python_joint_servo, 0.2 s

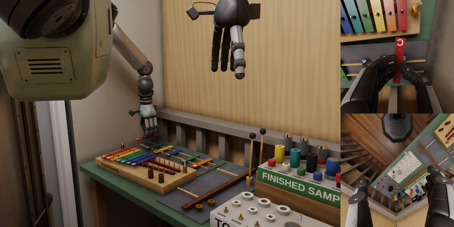R joints 132 18 -105 117 -71 35 99, 410 -33 467, 0 0 -100, 0 100 0, 126, tips 0 -75 145, 23 74 147, 0 74 147, -23 74 147. L joints 61 102 -112 85 -40 9 20, 189 707 96, 1 1 -100, -55 83 1, 3, tips 0 11 146, 23 -10 147, 0 -10 147, -23 -10 147. Torso joints 913. Base. Camera 251 -706 531, 3 97 -24, 100 -4 -3
right.servo_j([2.300, 0.322, -1.829, 2.039, -1.231, 0.609, 1.733])
right.gripper.move(0.126)
right.move_thumb(0.000, -0.075, 0.145)
right.move_index(0.023, 0.074, 0.147)
right.move_middle(0.000, 0.074, 0.147)
right.move_ring(-0.023, 0.074, 0.147)
left.servo_j([1.073, 1.776, -1.955, 1.480, -0.695, 0.155, 0.348])
left.gripper.move(0.003)
left.move_thumb(0.000, 0.011, 0.146)
left.move_index(0.023, -0.010, 0.147)
left.move_middle(0.000, -0.010, 0.147)
left.move_ring(-0.023, -0.010, 0.147)
torso.move(0.913)
base.move(0.000, 0.000, 0.000)

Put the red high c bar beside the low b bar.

right.servo_j([2.301, 0.323, -1.828, 2.040, -1.230, 0.608, 1.734])
left.servo_j([1.076, 1.816, -1.946, 1.661, -0.703, 0.048, 0.471])
left.gripper.move(0.000)
left.move_thumb(0.000, -0.001, 0.141)
left.move_index(0.023, -0.003, 0.144)
left.move_middle(0.000, -0.003, 0.145)
left.move_ring(-0.023, -0.005, 0.145)
